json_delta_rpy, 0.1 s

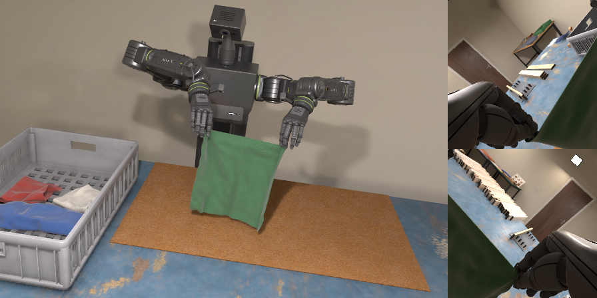R 644 16 290, 27 10 -96, 90 32 29, 0, tips 9 38 105, 19 42 105, 1 41 107, -10 38 102, -23 40 92. L 643 249 289, 28 -10 -96, -90 31 -29, 0, tips 13 -38 105, 21 -38 104, 6 -41 107, -11 -38 103, -24 -40 92. Base. Camera 1873 167 807, -91 -7 -41, -12 99 10

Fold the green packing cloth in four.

{"right": {"position": {"x": -8.3, "y": -0.3, "z": -8.0}, "rotation": {"roll": -0.2, "pitch": 0.2, "yaw": 0.2}}, "left": {"position": {"x": -8.2, "y": -0.3, "z": -7.9}, "rotation": {"roll": 0.1, "pitch": 0.4, "yaw": -0.1}}}
